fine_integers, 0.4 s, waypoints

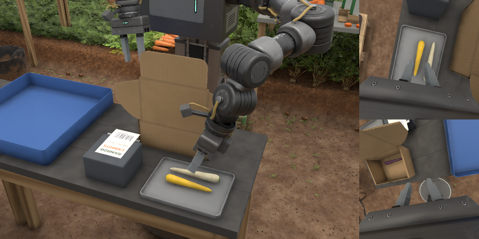R 397 -8 212, 20 21 -96, 7 -98 -20, 40. L 630 311 82, 10 -37 -92, -99 -10 -7, 27. Base. Camera 1280 588 671, -75 -37 -55, -45 89 1
39716,-761,21246,-29130,-750,-2989,3971,63025,31109,8219,21295,-19626,4896,2741,0,0,0

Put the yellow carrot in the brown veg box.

39707,-747,21247,-29130,-749,-2988,3971,63164,30688,6695,21293,-19589,4794,3241,1,0,-1
